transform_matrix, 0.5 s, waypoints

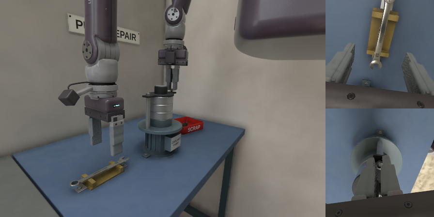R 385 -53 218, 0 0 -100, -94 -33 0, 11. L 401 215 87, 0 0 -100, 100 -1 0, 76. Base. Camera 56 447 276, 58 -79 -23, -80 -60 3
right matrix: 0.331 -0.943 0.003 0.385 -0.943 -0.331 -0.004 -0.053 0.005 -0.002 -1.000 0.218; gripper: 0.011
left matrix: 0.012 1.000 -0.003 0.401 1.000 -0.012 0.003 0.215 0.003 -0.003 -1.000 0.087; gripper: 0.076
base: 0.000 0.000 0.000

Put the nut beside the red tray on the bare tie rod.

right matrix: -0.755 -0.656 0.010 0.385 -0.656 0.755 0.001 -0.053 -0.008 -0.006 -1.000 0.219; gripper: 0.000
